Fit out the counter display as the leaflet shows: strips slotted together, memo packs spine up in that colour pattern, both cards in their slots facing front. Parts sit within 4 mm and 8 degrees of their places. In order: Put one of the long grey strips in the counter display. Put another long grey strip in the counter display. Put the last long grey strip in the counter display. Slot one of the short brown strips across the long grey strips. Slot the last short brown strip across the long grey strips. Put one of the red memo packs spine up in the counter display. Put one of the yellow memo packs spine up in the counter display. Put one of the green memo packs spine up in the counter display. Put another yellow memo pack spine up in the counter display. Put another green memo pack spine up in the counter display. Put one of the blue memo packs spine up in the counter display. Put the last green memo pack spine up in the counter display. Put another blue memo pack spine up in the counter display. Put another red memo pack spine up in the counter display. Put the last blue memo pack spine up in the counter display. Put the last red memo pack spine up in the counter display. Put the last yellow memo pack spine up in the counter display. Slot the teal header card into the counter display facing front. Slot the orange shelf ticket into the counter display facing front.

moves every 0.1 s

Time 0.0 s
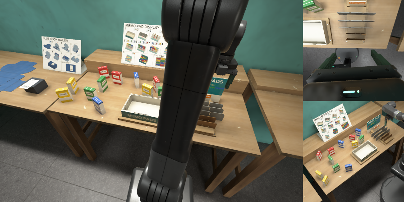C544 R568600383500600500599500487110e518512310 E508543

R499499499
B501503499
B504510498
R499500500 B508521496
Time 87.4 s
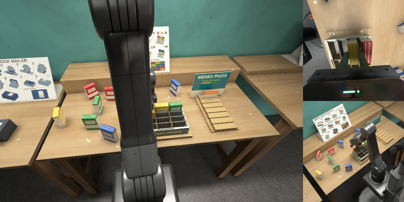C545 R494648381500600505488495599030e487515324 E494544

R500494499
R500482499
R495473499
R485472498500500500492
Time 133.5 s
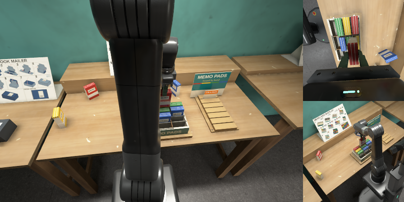C545 R517619386499600504489496599030e495511309 E494544

R547499472501499499500
R540500476
R530500483
R516499491
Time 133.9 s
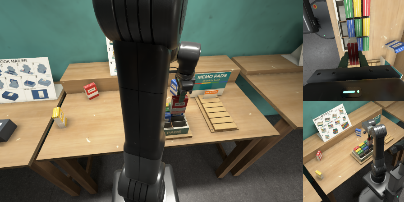C545 R534619377499600505489495599030e498510305 E494544

R505499497
hold
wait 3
R499499500
hold
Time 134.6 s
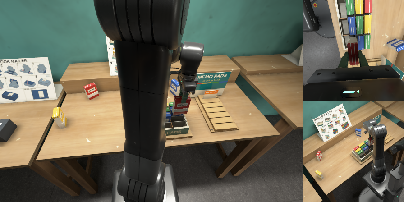C545 R536619376500600504488496599030e499510305 E494544

hold
R499499499
hold
R499501499
R499512499501499500500
R500523500
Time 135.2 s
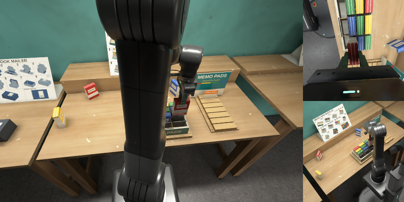C545 R535623376500600505488495599030e499511306 E494544

R500526500
R500523499
R499518499
R499516499
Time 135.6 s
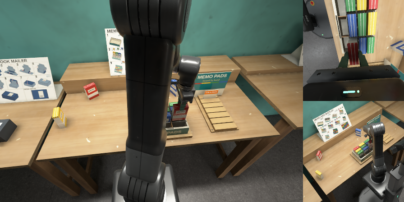C545 R536633376500600505488495599030e501512313 E494544

R499517500
R500519500
R500521500
R499522499
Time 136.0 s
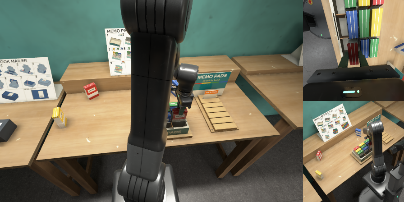C545 R536642376500600505488495599030e503514319 E494544

R499521500
R499518500
R499511499
hold
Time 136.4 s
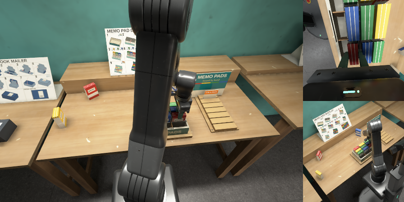C545 R535648376500600505488495599030e505516326 E494544

hold
R500499499500500500510
hold
R500497500
R499485500
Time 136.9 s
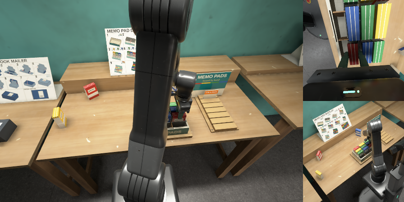C545 R536648376500600505488495599039e505516325 E494544

R499474501500501500500
R500471509500505500492
R502476519500509500514
R503488531499513500500
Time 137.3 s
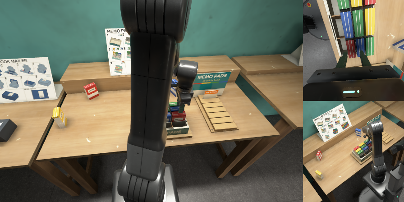C545 R536637381500600505494495600032e503514320 E494544

R503500538499517500500
R503506542499519500500
R503506542500519500500
R503505541500519500500
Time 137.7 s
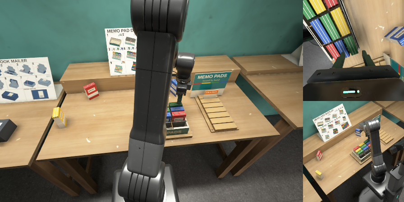C545 R537638398501600503521496598054e504520333 E494544

R503505541500519500500
R502505541499519500500
R502505541499519501500
R503504541500519501500
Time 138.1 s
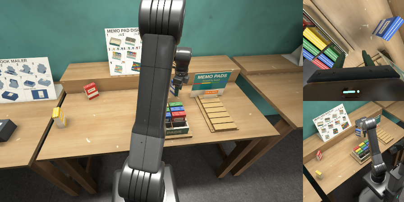C545 R538640414502600502545498589054e506528347 E494544

R504504541500519500500
R503504541500519500500
R502505542500519500500
R502505541500518501500
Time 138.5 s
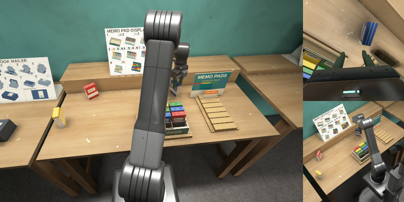C545 R540643434501600500571499570054e508538360 E494544

R503505540500518501500
R503504533501516500500
R501502525501512500500
R500500513
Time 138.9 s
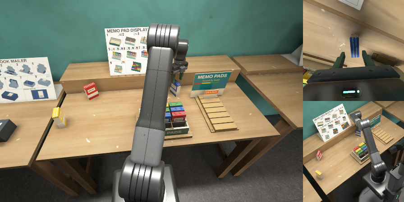C545 R541645449500600500585500552054e509549370 E494544

hold
hold
hold
hold
hold
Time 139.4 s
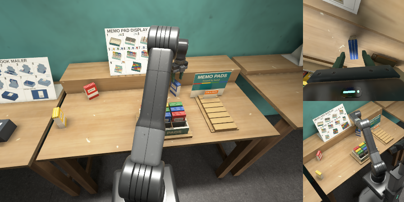C545 R541645450500600500586500551054e509550371 E494544

R499506500
R499512501
R498516501
R498514501
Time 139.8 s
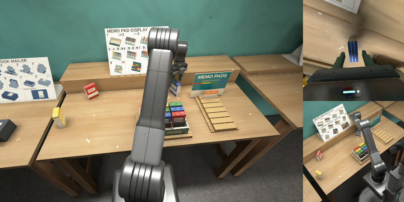C545 R540650451500600500586500551054e509552372 E494544

R499508500
hold
hold
R499499499500500500471
hold
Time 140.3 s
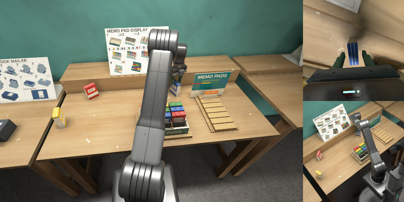C545 R540652451500600500586500551054e509553373 E494544

hold
hold
hold
hold
R499497499500500500493
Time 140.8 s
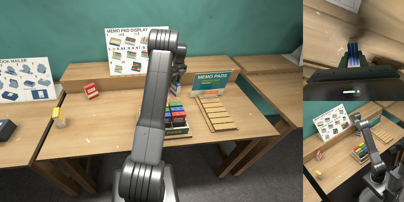C545 R540652451500600500586500551030e509553373 E494544

R499486497500500500504
R497473493500498500500
R491467482501493500500
R485468471501489499500
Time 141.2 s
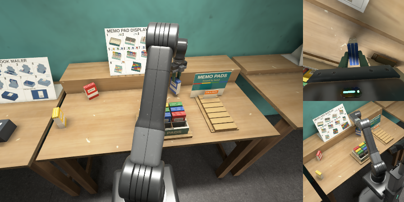C545 R538642446500600501582500557030e508547368 E494544

R481469462500486499500
R478470458500484499500
R478471457500482500500
R478470456500482500500
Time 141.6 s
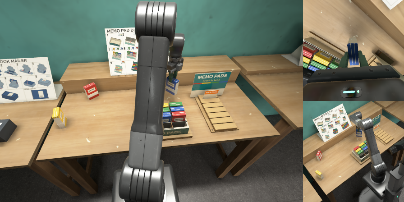C545 R531631431501600502568498573030e503530352 E494544

R478471457500483500500
R479473459500484499500
R483479466500487499500
R487485475500490500500
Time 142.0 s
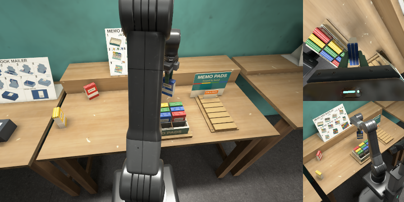C545 R522620413502600503548497588030e498519334 E494544

R491492481500493500500
R492497483500494500500
R491498482500494500500
R490498480500493500500
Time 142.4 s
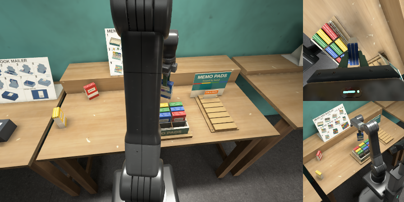C545 R518619405501600503540497592030e496516326 E494544

R488499477500492500500
R487499473500491500500
R482499464500488500500
R477498455501485500500
